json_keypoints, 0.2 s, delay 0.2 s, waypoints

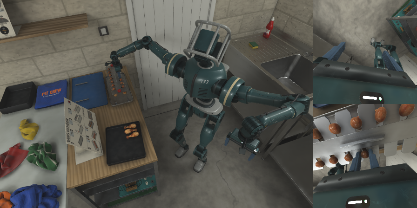R 211 -734 979, 0 0 -100, -48 -87 0, 23. L 352 411 1171, 0 0 -100, 0 -100 0, 110. Base. Camera 910 445 1998, -47 -49 -73, -68 74 -6
{"right": {"points": [210.3, -733.6, 1099.1, 221.1, -715.0, 979.1, 200.1, -753.0, 979.1]}, "left": {"points": [351.5, 410.9, 1291.0, 351.6, 345.8, 1171.0, 351.5, 475.8, 1171.0]}, "base": [0.0, 0.0, 0.000]}

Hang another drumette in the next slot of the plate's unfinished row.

{"right": {"points": [209.8, -732.5, 1096.2, 222.4, -710.1, 976.1, 197.5, -755.1, 976.2]}, "left": {"points": [351.6, 410.8, 1290.0, 351.6, 345.8, 1170.1, 351.5, 475.8, 1170.0]}, "base": [0.2, 0.4, 0.000]}
